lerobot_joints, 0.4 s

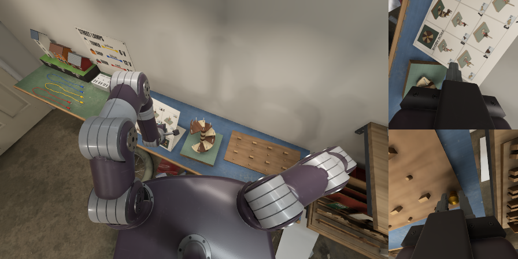R joints 64 91 19 43 1 28 -29, 261 -596 34, 0 1 -100, -58 -81 -1, 29. L joints -2 43 41 108 -1 -51 90, 454 168 224, 63 -4 -77, 77 -4 63, 0. Torso joints 965. Base. Camera 9 -2 1004, 50 1 -87, 1 -100 0
{"right_j1.pos": 64.0, "right_j2.pos": 90.5, "right_j3.pos": 19.1, "right_j4.pos": 42.5, "right_j5.pos": 0.8, "right_j6.pos": 28.1, "right_j7.pos": -29.2, "right_grip.pos": 31, "left_j1.pos": -2.3, "left_j2.pos": 42.5, "left_j3.pos": 41.0, "left_j4.pos": 107.6, "left_j5.pos": -1.2, "left_j6.pos": -50.6, "left_j7.pos": 90.3, "left_grip.pos": 0, "t1.pos": 965.3, "forward.pos": 0.0, "left.pos": 0.0, "turn_left.pos": 0.0}

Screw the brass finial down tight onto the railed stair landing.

{"right_j1.pos": 64.0, "right_j2.pos": 86.7, "right_j3.pos": 20.8, "right_j4.pos": 45.5, "right_j5.pos": 0.8, "right_j6.pos": 27.4, "right_j7.pos": -31.6, "right_grip.pos": 0, "left_j1.pos": -2.2, "left_j2.pos": 42.5, "left_j3.pos": 41.0, "left_j4.pos": 107.6, "left_j5.pos": -1.3, "left_j6.pos": -50.7, "left_j7.pos": 90.3, "left_grip.pos": 0, "t1.pos": 965.5, "forward.pos": 0.0, "left.pos": 0.0, "turn_left.pos": 0.0}
